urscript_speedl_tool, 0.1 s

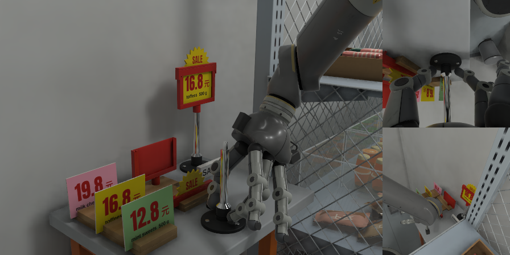R 61 331 657, -48 82 -32, 47 -6 -88, 41, tips 0 -35 176, 30 115 165, 0 30 178, -30 112 167. Base. Camera 363, 0 28 96, 100 0 0

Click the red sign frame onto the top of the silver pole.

speedl(in_tool([-0.022, 0.003, -0.030, -0.02, 0.12, -0.08]), a=5)
rq_move(190)
set_thumb([0.000, 0.012, -0.010])
set_index([0.000, 0.010, -0.009])
set_middle([0.000, 0.000, 0.000])
set_ring([0.000, 0.000, 0.000])
set_base([0.000, 0.000, 0.00])
